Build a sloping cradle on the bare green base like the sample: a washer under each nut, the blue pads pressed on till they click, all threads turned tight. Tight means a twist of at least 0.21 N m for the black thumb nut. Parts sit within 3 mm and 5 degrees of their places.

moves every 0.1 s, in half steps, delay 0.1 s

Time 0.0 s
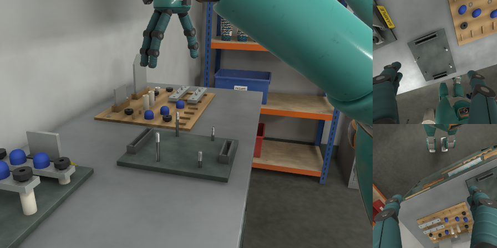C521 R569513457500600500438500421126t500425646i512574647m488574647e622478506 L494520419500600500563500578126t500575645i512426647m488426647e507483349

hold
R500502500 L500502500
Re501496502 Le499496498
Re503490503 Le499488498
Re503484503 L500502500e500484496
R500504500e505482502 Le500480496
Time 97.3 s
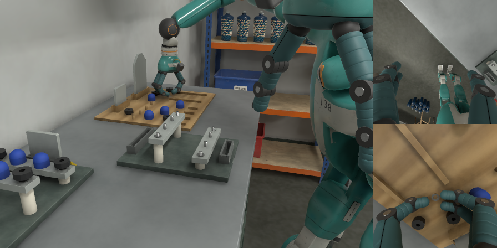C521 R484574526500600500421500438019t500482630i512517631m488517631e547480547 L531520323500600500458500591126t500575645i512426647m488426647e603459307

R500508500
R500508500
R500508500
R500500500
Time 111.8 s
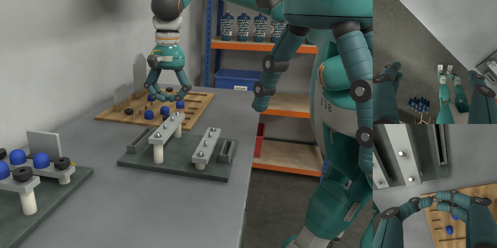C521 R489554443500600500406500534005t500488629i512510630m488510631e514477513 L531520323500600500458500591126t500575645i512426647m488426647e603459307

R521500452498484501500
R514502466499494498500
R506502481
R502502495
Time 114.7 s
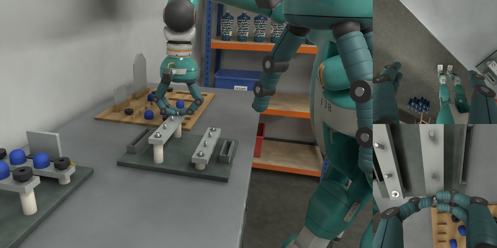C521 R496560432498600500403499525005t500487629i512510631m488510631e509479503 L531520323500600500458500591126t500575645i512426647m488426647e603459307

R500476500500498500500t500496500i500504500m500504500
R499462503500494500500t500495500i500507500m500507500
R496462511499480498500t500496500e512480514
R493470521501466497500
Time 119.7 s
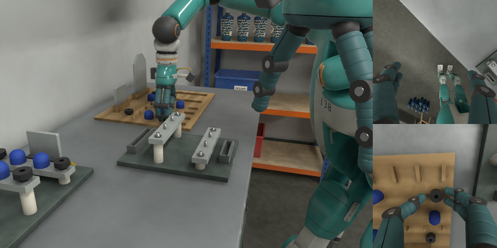C521 R487571463500600500475500403035t500474645i512525646m488525646e519484525 L531520323500600500458500591126t500575645i512426647m488426647e603459307

hold
hold
Rt500504500i500496500m500496500
Rt500511500i500489500m500489500
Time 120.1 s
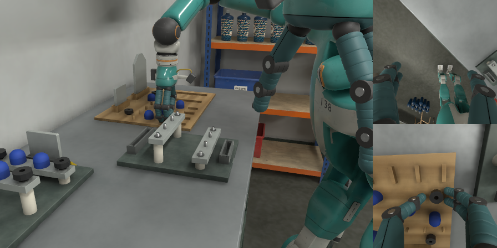C521 R487571463500600500475500403035t500474645i512525646m488525646e519484524 L531520323500600500458500591126t500575645i512426647m488426647e603459307

Rt500505498i500496499m500496499
Rt500502500i500498500m500498500
Rt500502500i500499500m500499500
Rt500511497i500492498m500492498
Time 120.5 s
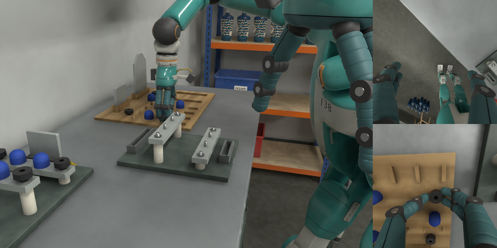C521 R487571463500600500475500403023t500480645i512520646m488520646e519483524 L531520323500600500458500591126t500575645i512426647m488426647e603459307

Rt500518493i500486495m500486495
Rt500520491i500483494m500483494
R500496500
R500478500
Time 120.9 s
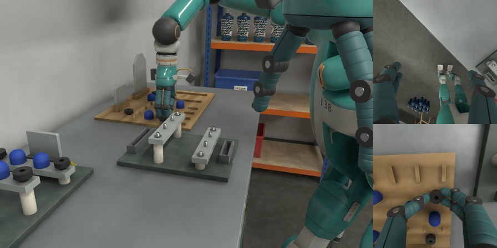C521 R487571463500600500475500403018t500483644i512518646m488518646e519483524 L531520323500600500458500591126t500575645i512426647m488426647e603459307

R501458497500494500500m500485495
R505440487500476500500
R509430473500460500500
R515430445500446500500
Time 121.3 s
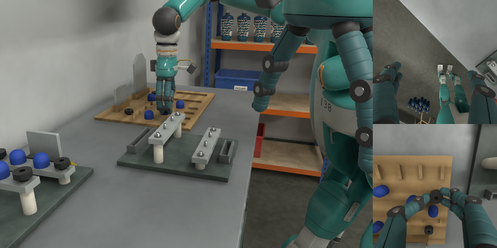C521 R487562462500600500483500401018t500483644i512518646m488518646e521481525 L531520323500600500458500591126t500575645i512426647m488426647e603459307

R523442420500438500500
R527462402500434500500e462484432
R532478393500432500500
R532490390500432500500
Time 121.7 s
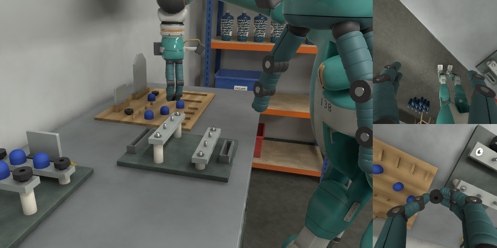C521 R492550446500600500528500404018t500483644i512518646m488518646e516478516 L531520323500600500458500591126t500575645i512426647m488426647e603459307

R531500391499434498500
R532502388499434498500e466504396
R532502388500434500500
R531504391500434500500
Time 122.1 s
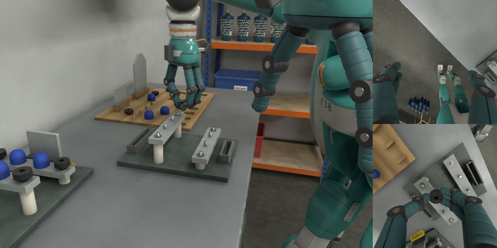C521 R499549421500600500572500431018t500483644i512518646m488518646e507478495 L531520323500600500458500591126t500575645i512426647m488426647e603459307

R530510398498440501500
R526522413498454501500
R520530432500470500500e499516431
R513534454500486500500
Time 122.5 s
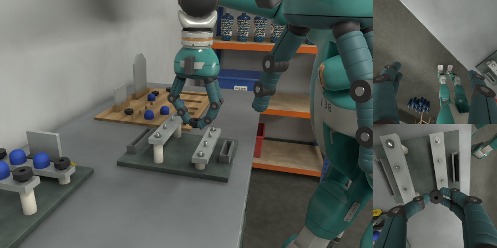C521 R506551399500600500595500468018t500483644i512518646m488518646e504482474 L531520323500600500458500591126t500575645i512426647m488426647e603459307

R506532477
R503522492
hold
hold
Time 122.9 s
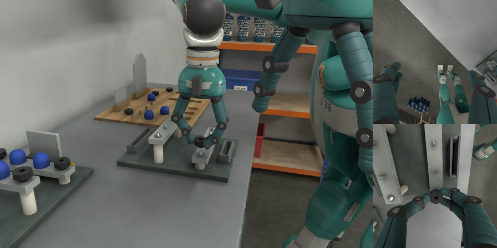C521 R508558393500600501597500474018t500483644i512518646m488518646e504485466 L531520323500600500458500591126t500575645i512426647m488426647e603459307

hold
R501502502498500496500
R499506503498500492500
R499510503497500490500
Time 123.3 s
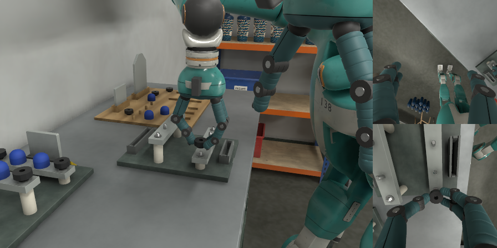C521 R508558393502600500597498474018t500483644i512518646m488518646e504485467 L531520323500600500458500591126t500575645i512426647m488426647e603459307

R501508502498500492500
R501506502
R500506500
R500506500
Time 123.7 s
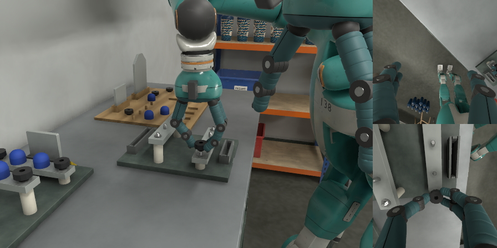C521 R508560393506600499596494474018t500483644i512518646m488518646e503488468 L531520323500600500458500591126t500575645i512426647m488426647e603459307

R500506500
R500506500
R500506500
R500506500
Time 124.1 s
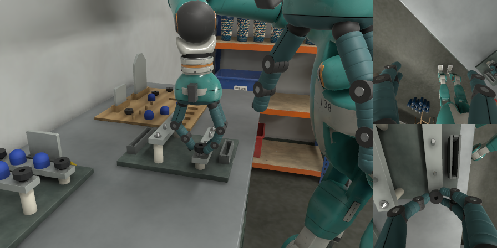C521 R508561393506600499596494474018t500483644i512517646m488518646e503488468 L531520323500600500458500591126t500575645i512426647m488426647e603459307

R500498500
hold
hold
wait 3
R501500502500526500500t500518492m500484493
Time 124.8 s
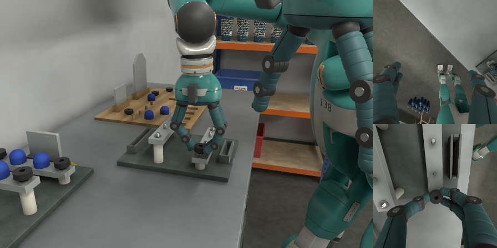C521 R508561393506600499596494474018t500483644i512518646m488518646e503489467 L531520323500600500458500591126t500575645i512426647m488426647e603459307

R501502502500556500500
R502502504500582500500
R502500504500598500500e502486508
R504500503500604500500
